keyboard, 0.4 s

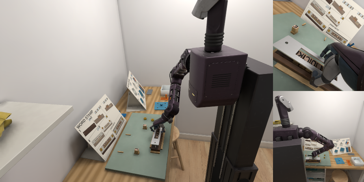R 67 755 832, -6 98 -17, -96 -1 27, 28, tips 13 12 91, 13 68 92, 5 38 53, -9 36 47, -18 35 43. Base. Camera 835, -5 45 89, 99 11 0

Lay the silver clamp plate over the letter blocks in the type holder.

> f3 s1 x15
